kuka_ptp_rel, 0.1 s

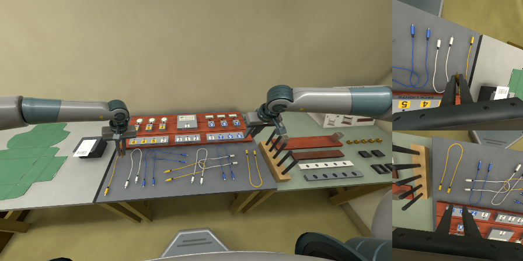R joints 99 60 -107 127 -106 75 -110, 544 -303 198, 26 0 -97, 0 100 0, 26. L joints 97 46 -118 108 -96 85 -96, 544 347 117, -10 30 -95, -35 88 31, 10. Torso joints 761. Base. Camera 135 -6 686, 68 -5 -73, -8 -100 0

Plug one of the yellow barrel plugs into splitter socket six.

L: PTP_REL {A1 -0.32, A2 -0.80, A3 -0.60, A4 0.88, A5 -5.94, A6 -0.59, A7 5.52}
L: GRIP(0.3)
